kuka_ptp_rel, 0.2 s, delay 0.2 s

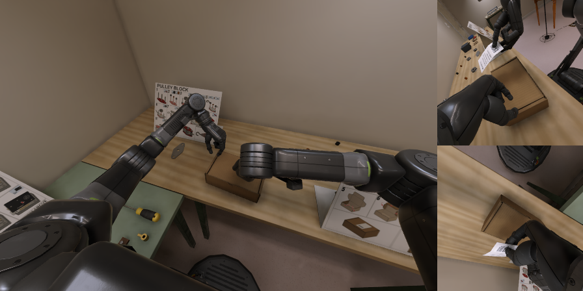R joints 85 15 -90 118 50 -93 -65, 433 8 203, 94 -9 -34, -31 25 -92, 0, tips 13 44 122, 22 51 125, 7 57 127, -10 43 56, -22 42 51. L joints 55 29 -36 71 88 -103 -61, 482 180 135, -18 0 -98, 10 99 -1, 9, tips 15 -30 124, 15 -64 125, 6 -43 74, -10 -40 66, -21 -39 59. Torso joints 367. Base. Head 18 44. Camera 73 27 612, 67 22 -70, 31 -95 0

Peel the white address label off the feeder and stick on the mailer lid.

R: PTP_REL {A1 -0.67, A2 -1.37, A3 -0.43, A4 -1.44, A5 -0.63, A6 0.25, A7 0.60}
L: PTP_REL {A1 0.04, A2 -0.10, A3 -0.06, A4 0.06, A5 -0.07, A6 0.03, A7 0.15}
L: GRIP(9.6)
